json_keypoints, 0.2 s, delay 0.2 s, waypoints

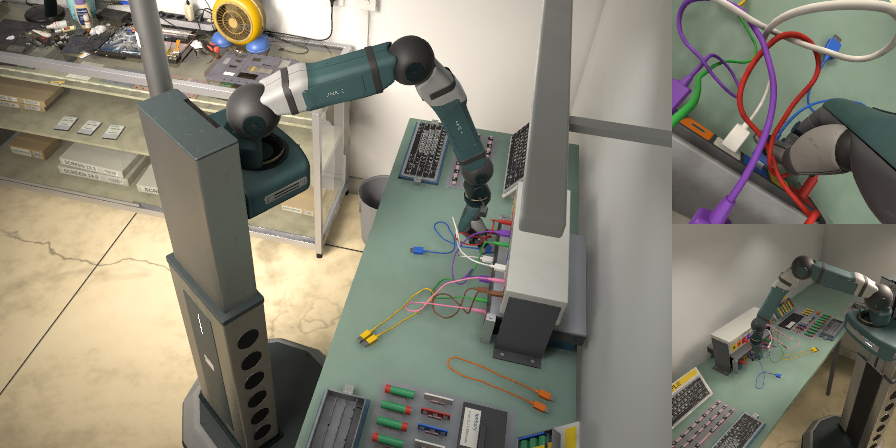R 530 -334 70, 40 -58 -70, -31 63 -71, 0, tips 50 56 113, 20 55 123, 5 40 64. Base. Camera -526 -981 1255, 46 56 -69, 77 -63 0
{"arm": {"points": [481.4, -264.0, 153.9, 533.0, -340.6, 76.6, 526.7, -327.9, 62.5], "thumb": [49.6, 56.2, 113.0], "index": [19.8, 55.4, 122.8], "middle": [5.2, 40.1, 64.2]}, "base": [0.0, 0.0, 0.000]}

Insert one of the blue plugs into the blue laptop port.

{"arm": {"points": [467.5, -256.8, 136.8, 531.1, -342.2, 80.5, 527.9, -331.3, 64.0], "thumb": [32.4, 63.4, 113.4], "index": [20.2, 44.0, 118.1], "middle": [6.2, 41.1, 65.0]}, "base": [-0.1, 0.0, 0.000]}
